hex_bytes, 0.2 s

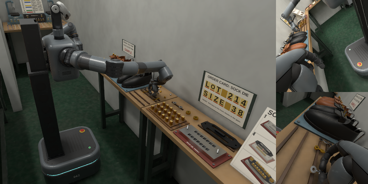R 122 707 1268, -9 99 -5, -35 2 94, 0, tips 17 33 108, 25 55 109, 6 44 68, -13 40 60. L -527 609 1832, 2 100 1, -64 0 77, 45, tips 17 -4 124, 27 -88 125, 6 -44 75, -13 -40 66. Base. Camera 1485, 2 48 88, 100 -3 0

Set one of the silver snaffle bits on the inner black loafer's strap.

82581368E7F47ED8E4FFA80080080080080080080080080080080080080080080080080080088D800800800800800800800800800800800800800800800
